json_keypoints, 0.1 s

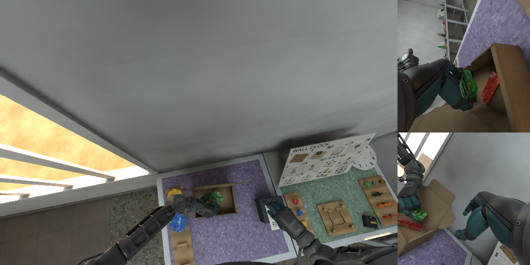R 122 -281 230, 51 23 -83, 76 33 56, 28, tips 15 17 124, 15 77 125, 6 43 75, -10 40 66. L 185 -80 88, 35 -63 -69, 87 49 -1, 37, tips 15 -10 124, 15 -79 125, 7 -44 63, -10 -42 56. Base. Head -11 69. Camera 215 -11 989, 36 -7 -93, -20 -98 0
{"right": {"points": [60.3, -308.7, 329.7, 103.6, -289.1, 217.0, 139.8, -273.5, 243.7], "thumb": [15.0, 17.3, 124.1], "index": [15.1, 76.6, 125.1], "middle": [6.4, 43.2, 74.5], "ring": [-9.8, 40.0, 65.9]}, "left": {"points": [143.5, -4.7, 171.5, 210.1, -66.3, 87.9, 160.6, -94.2, 88.4], "thumb": [15.0, -9.8, 124.3], "index": [15.1, -79.1, 125.2], "middle": [6.5, -44.0, 63.2], "ring": [-10.0, -42.4, 55.9]}, "base": [0.0, 0.0, 0.000], "head": [-0.199, 1.200]}

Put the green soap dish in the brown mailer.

{"right": {"points": [60.5, -308.5, 329.5, 103.9, -288.6, 216.9, 139.8, -273.2, 243.4], "thumb": [15.1, 17.2, 124.1], "index": [15.1, 76.8, 125.1], "middle": [6.4, 43.2, 74.6], "ring": [-9.8, 40.3, 65.7]}, "left": {"points": [145.5, -18.0, 140.0, 209.2, -72.3, 51.5, 174.9, -96.3, 51.4], "thumb": [15.8, -22.5, 123.6], "index": [16.0, -67.5, 123.6], "middle": [6.5, -44.1, 63.1], "ring": [-10.0, -41.7, 56.3]}, "base": [0.0, -0.2, 0.000]}
